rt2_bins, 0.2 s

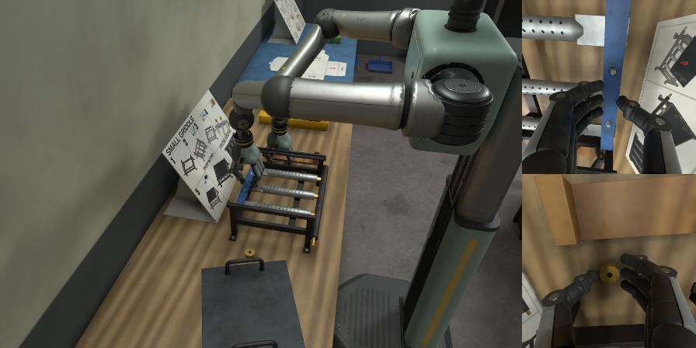R 505 -218 23, 0 -1 -100, -100 -2 1, 34, tips 0 -27 145, 23 25 147, 0 25 147, -23 25 147. L 566 1 103, -7 1 -100, 100 -1 -7, 17, tips 0 20 144, 23 -15 146, 0 -15 146, -23 -15 146. Base. Camera 286 985 933, 18 -76 -62, -97 -23 -1

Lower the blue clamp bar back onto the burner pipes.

0 128 128 128 128 128 128 187 128 128 128 128 128 128 128 128 128 128 128 128 128 128 125 128 128 128 250 128 128 128 128 128 128 128 128 128 128 128 128 128 128 128
